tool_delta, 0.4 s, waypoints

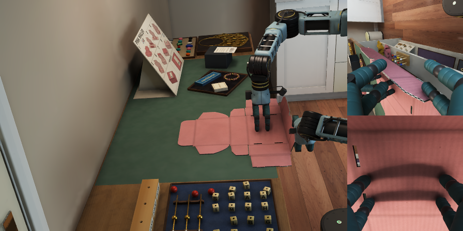R 230 824 1462, -1 100 0, -9 0 -100, 92, tips 18 -54 131, 19 54 131, -19 54 131, -19 -54 131. L 329 786 1273, 7 61 79, -5 79 -60, 50, tips 19 33 131, 19 -33 131, -19 -33 131, -19 33 131. Base. Camera 1640, -5 46 88, 99 11 0

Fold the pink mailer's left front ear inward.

R500499508502500499497t499501500i500498500m500502500r500500500 L454484501507500500501t500500500i500500499m500500499r500500499 B500500500
